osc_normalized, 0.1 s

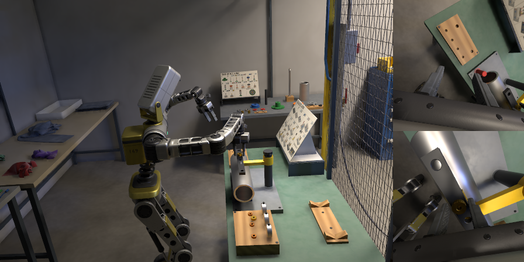R 494 -18 1004, 0 0 -100, 93 -37 0, 37. L 392 340 1099, 41 0 -91, 55 -80 25, 56. Base. Camera 202 -1639 1775, 4 94 -35, 99 -8 -10

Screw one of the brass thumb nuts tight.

[0.000, 0.000, 0.000, 0.000, 0.000, 0.307, 0.33, 0.000, 0.000, 0.000, 0.000, 0.000, 0.000, -0.02, 0.000, 0.000, 0.000]
